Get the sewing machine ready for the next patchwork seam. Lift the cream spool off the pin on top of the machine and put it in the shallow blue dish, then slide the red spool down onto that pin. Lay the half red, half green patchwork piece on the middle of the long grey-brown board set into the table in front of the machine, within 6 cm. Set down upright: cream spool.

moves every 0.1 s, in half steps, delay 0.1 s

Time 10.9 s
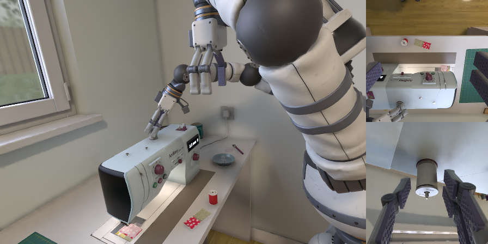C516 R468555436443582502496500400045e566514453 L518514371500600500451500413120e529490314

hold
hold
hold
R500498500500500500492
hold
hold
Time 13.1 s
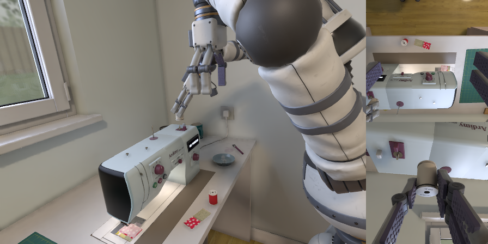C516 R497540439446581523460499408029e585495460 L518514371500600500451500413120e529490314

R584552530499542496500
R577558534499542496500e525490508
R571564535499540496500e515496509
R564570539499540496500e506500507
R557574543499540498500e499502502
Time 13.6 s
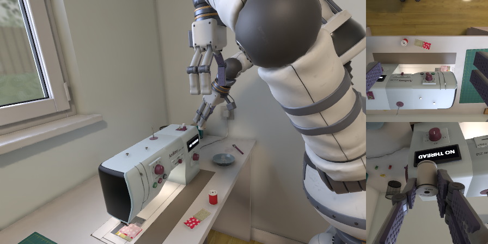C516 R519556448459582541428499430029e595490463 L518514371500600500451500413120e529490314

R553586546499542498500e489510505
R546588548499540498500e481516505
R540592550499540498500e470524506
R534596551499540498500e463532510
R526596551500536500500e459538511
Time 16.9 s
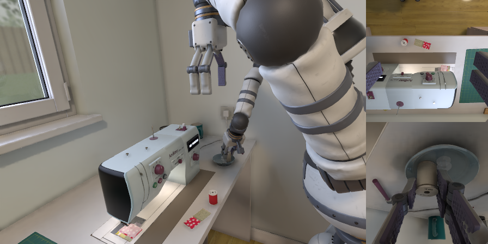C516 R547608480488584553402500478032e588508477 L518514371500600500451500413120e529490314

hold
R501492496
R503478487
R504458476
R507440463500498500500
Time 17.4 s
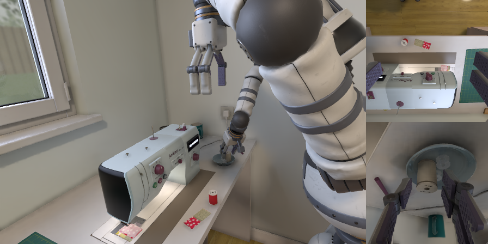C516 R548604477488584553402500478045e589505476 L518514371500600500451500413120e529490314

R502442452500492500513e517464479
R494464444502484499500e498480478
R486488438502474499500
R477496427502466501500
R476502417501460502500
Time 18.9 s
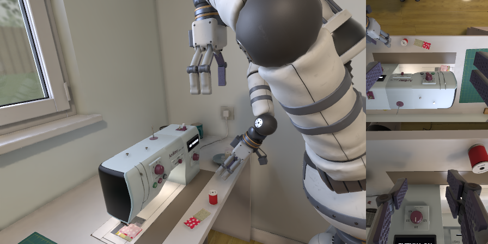C516 R533597421448580528452500412058e574500449 L518514371500600500451500413120e529490314

R476502417501460502500
R479502429501466502500
R484502448500474500500
R490500470498484501500
hold
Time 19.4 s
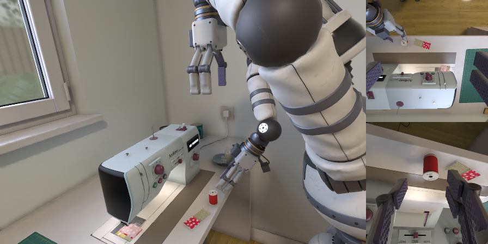C516 R528598404441580513479501402058e570501441 L518514371500600500451500413120e529490314

R499500498
hold
hold
R494510502500500500490
R486520504
R479536506
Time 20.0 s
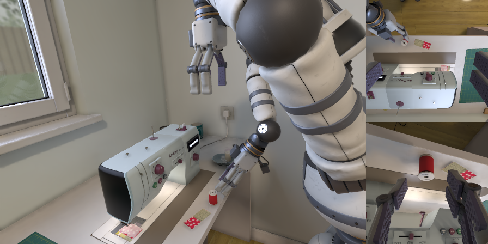C516 R527599403441580512480500402058e569502441 L518514371500600500451500413120e529490314

R473546507
R473546507
R477538506501498502500
R483528505
R486518504
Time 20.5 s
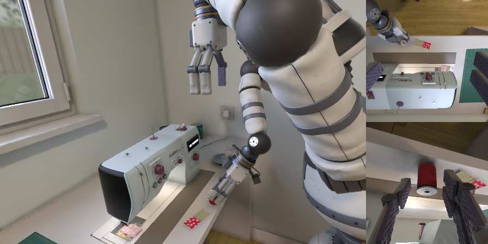C516 R520610405440579512481500402048e563512440 L518514371500600500451500413120e529490314

R492510500
hold
hold
R501500502500500500476
hold
R500500500
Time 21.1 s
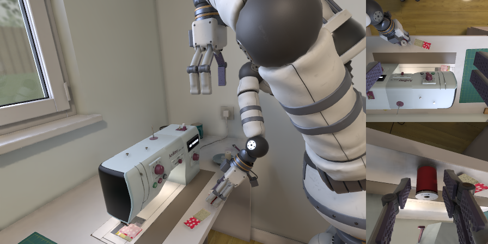C516 R519611405440579512481500402048e562513440 L518514371500600500451500413120e529490314

hold
hold
hold
hold
hold
R500484500500500500493
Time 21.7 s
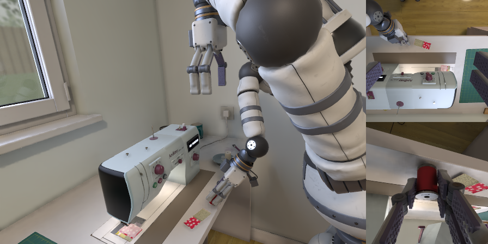C516 R519611405440579512481500402029e562513440 L518514371500600500451500413120e529490314

R498462501
R491430506
R484408510499498498500
R475394515499498498504
R468390519500498500500e558444532
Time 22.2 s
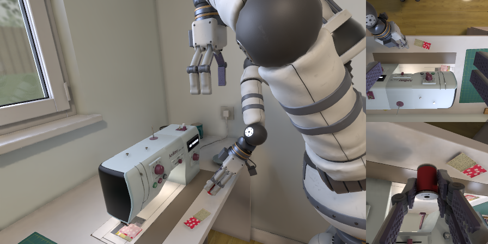C516 R518599406440580511482500402029e569503443 L518514371500600500451500413120e529490314

R462390520500496500500
R460394523500496500500
R455394526501496502500
R450398530501496502500e527490530
R445402533500496500500e513504534
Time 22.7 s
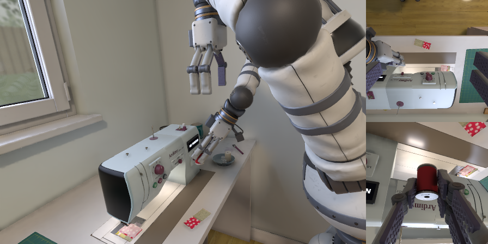C516 R508571412441580509485500401029e582492451 L518514371500600500451500413120e529490314

R439408537500496500500e503510526
R432416541501494502500e490516517
R426422542501494502500e480522509
R418434548501494502500e467530500
R410450552501494502500e456538491
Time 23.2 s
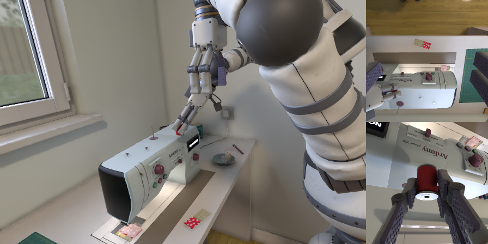C516 R491546423441581505490499401029e580497456 L518514371500600500451500413120e529490314

R405468554501494504500e445546481
R406480553503496503500
R428494542503496503500
R449504528
R473502515
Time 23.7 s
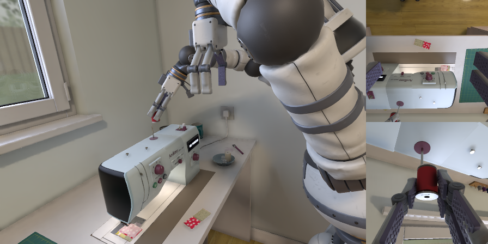C516 R470540435441581502495499400029e568508450 L518514371500600500451500413120e529490314

hold
hold
hold
hold
R499510498
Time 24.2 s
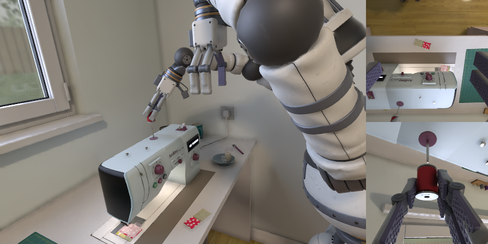C516 R468540436440580503495500400029e567509449 L518514371500600500451500413120e529490314

R501518496
R501524498
R502526499
R501532502
R500538500
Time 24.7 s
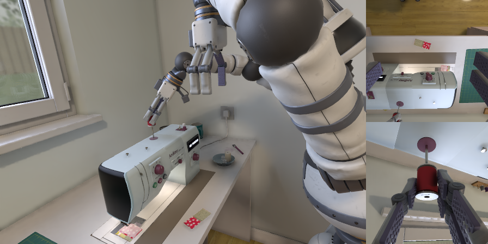C516 R468544436440580503495500400029e567509451 L518514371500600500451500413120e529490313

R500546500
R500548500
R500542500e500514515
R500528500500500500519e499512513
R502514499
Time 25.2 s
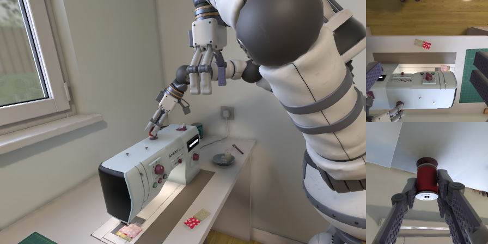C516 R468555436440580503494500400029e567512454 L518514371500600500451500413120e529490313

R502504499
hold
hold
R500500500
hold
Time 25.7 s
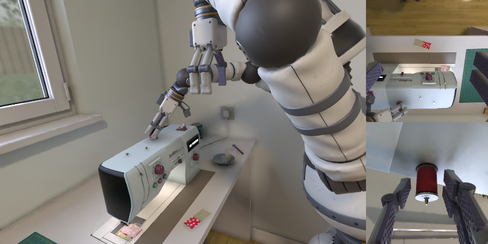C516 R468557436440580503495500400048e567512455 L518514371500600500451500413120e529490314

hold
hold
R508490500 L497514503500502500460
R516478500 L493534506500504500460
R533460502 L488562511500506500460
R549448504 L483584515500508500500
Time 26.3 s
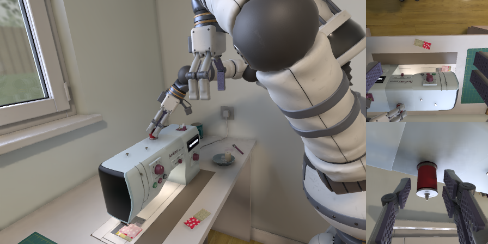C516 R471554436440580503495500400048e569511456 L517519372500600500449500414120e528491313

R566446514 L482600519500512500500
R576454523 L480606520502512499460e464536491
R579470533e568472555 L480606520502512499460e464538495
R575478534e564482556 L478606520502512499460e467536500
R558492530 L479610522500512500460e467536507
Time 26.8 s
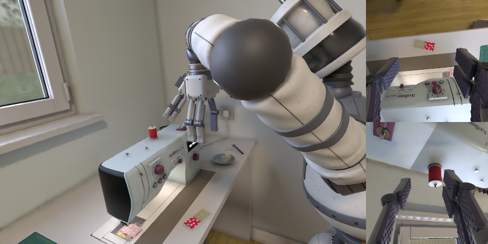C516 R488543440439579503495500400048e583500465 L512545377500600500441500419079e520499311

R536492520 L479608522501512502460e468536511
R517498508 L480606520502512501471e468540511
R505500503 L478606518502512499500
L478606518502512499500
L478606520501512502500
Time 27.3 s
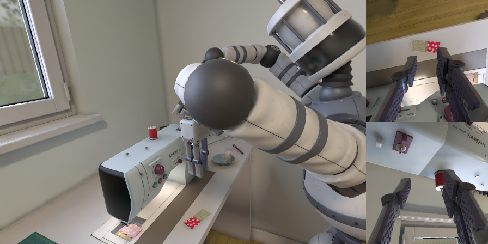C516 R495542444440580503495500400048e591499471 L507573382501600499433500426021e512508315

L480604520501510502500
L480596520502510501500e474542527
L483574515502508501500e479538522
R500500500 L490548509
L495524505501502502500
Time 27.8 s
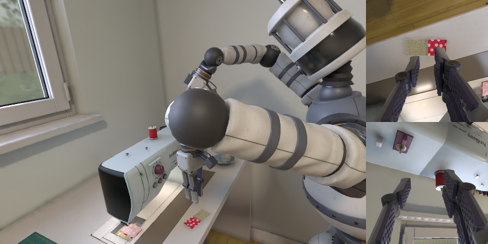C516 R495541444440580503495500400048e591499471 L503595387500600500426500432022e505518322

hold
hold
hold
L500512500
L501526502502500499500
L501550504
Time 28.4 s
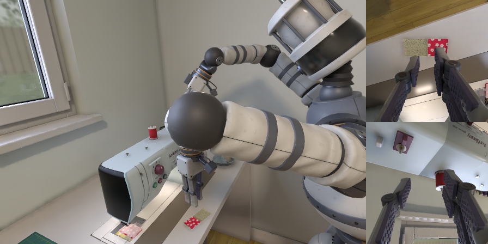C516 R495541444440580503495500400048e590499471 L502599387500600500426500433022e505519323

L501566504
L501566502500502500500e488532516
L501554502e490528509
L500536500e493520506
L500522500
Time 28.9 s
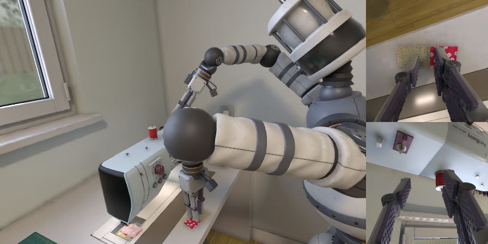C516 R495541444440580503495500400048e591499471 L502614388500600500425500433022e502526327

L500510500
L500504500500500500490
L498504501500500500490
L499504502500500500490
hold
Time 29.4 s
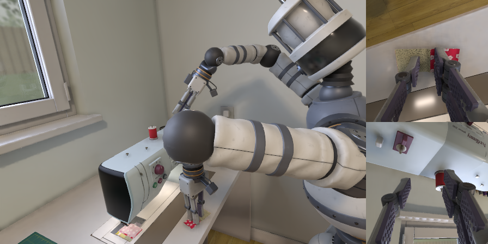C516 R495542444440580503495500400048e590499471 L502615388500600500426500433011e502527328

L500502500500500500494
L500502500502500499494
L500502500502500499494
L500500500500500500500
hold
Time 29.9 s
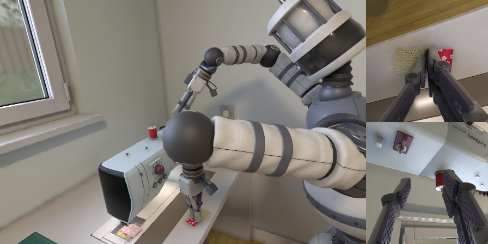C516 R495541444440580503495500400048e590499471 L502615388500600501426501433002e501527328

hold
hold
hold
hold
L500486500
L498468501
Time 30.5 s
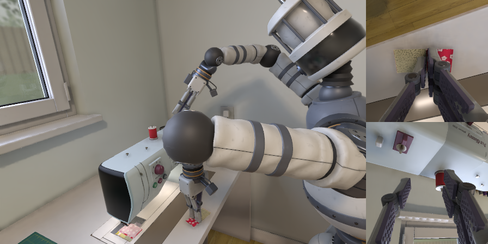C516 R495541444440580503495500400048e590499471 L502615388500600500426500433002e501527328

L499444502501498502500
L498434507502496501500
L495444514505494505500e510476489
L492464523507488511500e504488501
L486482535510482516500e504486514
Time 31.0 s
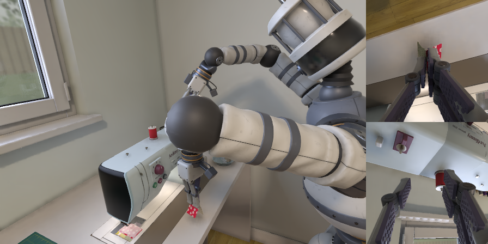C516 R495541444440580503495500400048e590499471 L501602390497600503428500431002e504521325

L483494544515478519500e504484524
L480498549518476522500e503488528
L482498548518476522500
L483502546516478521500
L482508540515480517500
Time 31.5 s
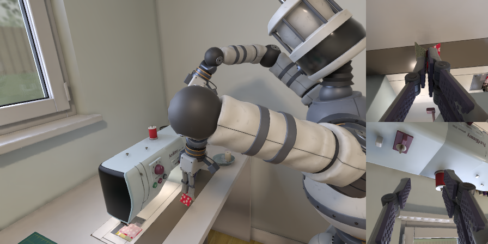C516 R495541444440580503495500400048e591499471 L497600401478597514443499418002e505518331

L481524532511486512500
L479540522506492509500
L483548515
L488544509
L495536503
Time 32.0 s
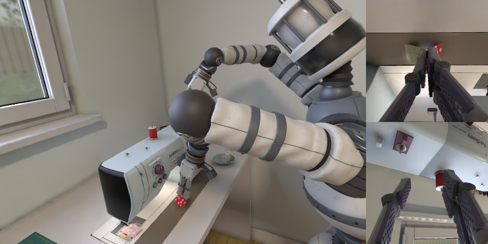C516 R495542444440580503495500400048e590499471 L493608408470594517451500413002e504520339

L498528499502500499532e492524502
L500516500
hold
hold
hold
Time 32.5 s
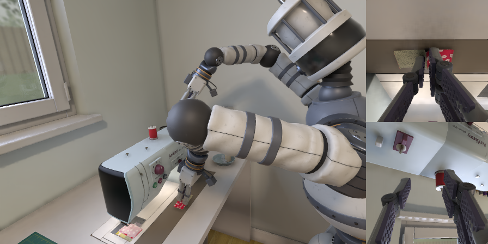C516 R495541444440580503495500400048e590499471 L492613408470594518450501413026e503524340

hold
hold
hold
L503490497
L509478494
L518458489
